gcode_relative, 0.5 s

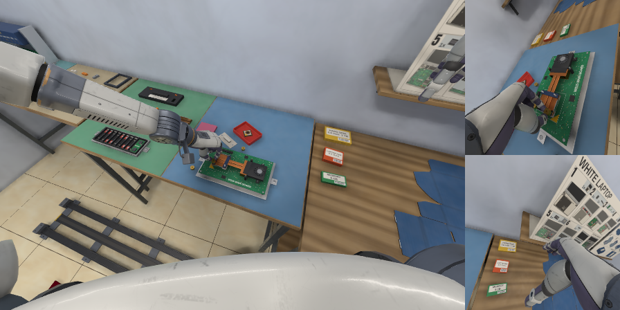R 412 -448 367, 0 0 -100, 62 -79 0, 96, tips 15 -12 123, 21 106 124, 4 106 125, -13 107 122, -28 104 102. L 481 36 59, 1 0 -100, -40 92 -1, 0, tips 11 -40 122, 16 -58 125, 7 -45 62, -10 -43 56, -22 -42 51. Base. Head -5 54. Camera 126 -4 563, 59 -5 -81, -9 -100 0

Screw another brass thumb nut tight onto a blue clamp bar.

T2 G91 G1 X0.9 Y0.1 Z0.3 A-0.1 B-0.2 C-8.4 S0.0
T2 M100 (thumb) 0.9 -0.2 0.2
